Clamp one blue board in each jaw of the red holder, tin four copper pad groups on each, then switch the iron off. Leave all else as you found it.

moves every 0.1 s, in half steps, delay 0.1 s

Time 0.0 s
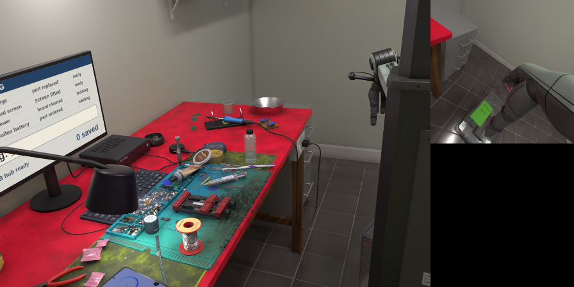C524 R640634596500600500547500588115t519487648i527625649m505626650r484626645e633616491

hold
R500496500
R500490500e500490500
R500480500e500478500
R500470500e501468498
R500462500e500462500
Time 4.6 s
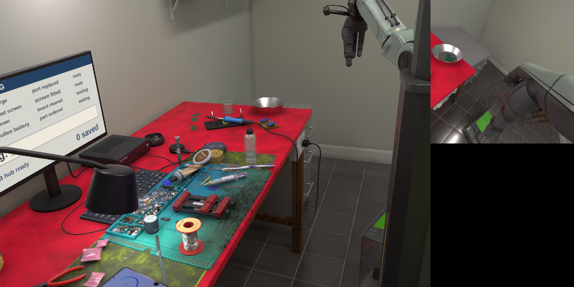C524 R609579596500600500527500596115t519487648i527625649m505626650r484626645e624560492

B500500556
R498500499 B500500559
B500500561
B500500563
B500500565
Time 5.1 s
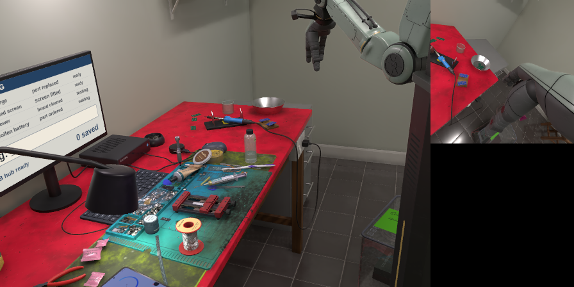C524 R576579589500600500505500600115t519487648i527625649m505626650r484626645e615560491

B500500567
B500500569
B500500570
B500500569
B500500569
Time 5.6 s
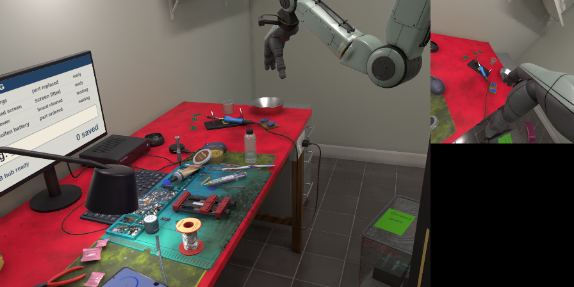C524 R541579572500600500479500598115t519487648i527625649m505626650r484626645e604560487

R500498500 B500500569
B500500568
B500500567
R500500500 B500500565
B500500563
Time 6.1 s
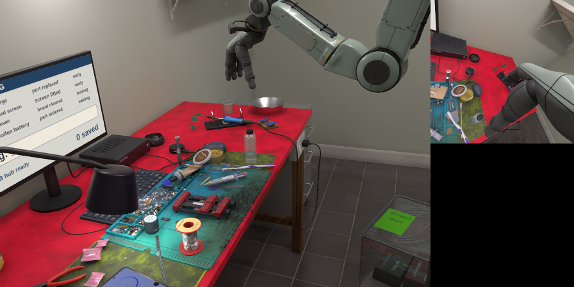C524 R512578546500600500454500589115t519487648i527625649m505626650r484626645e595560480

B500500561
B500500558
B500500555
B500500551
B500500547
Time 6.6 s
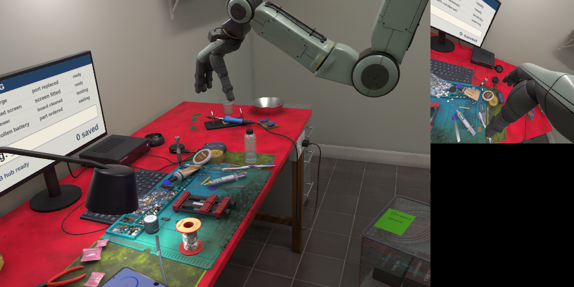C524 R493578519500600500436500577115t519487648i527625649m505626650r484626645e588560473

R502500501 B500500543
B500500539
B500500534
B500500529
B500500525
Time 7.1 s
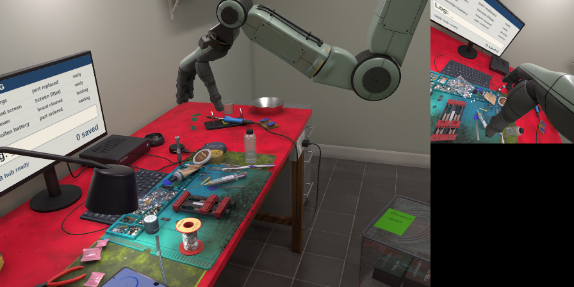C524 R484578498500600500425500566115t519487648i527625649m505626650r484626645e585560467

B500500520
R500500503 B500500514
B500500509
hold
B506500501
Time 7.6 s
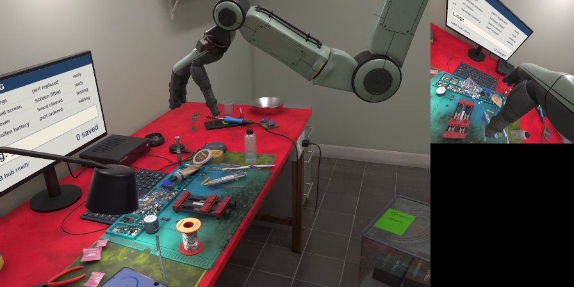C524 R481579490500600500421500561115t519487648i527625649m505626650r484626645e584560464

B517500499
B529500499
B539500499
R494504505 B548500500
B553500500
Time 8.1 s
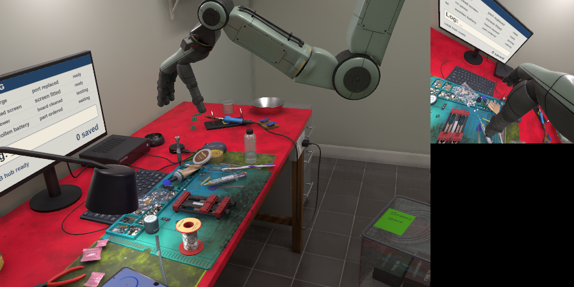C524 R468578501500600500421500561115t519487648i527625649m505626650r484626645e570560475

B554500500
B552500500
B548500500
B541500500
B531500500
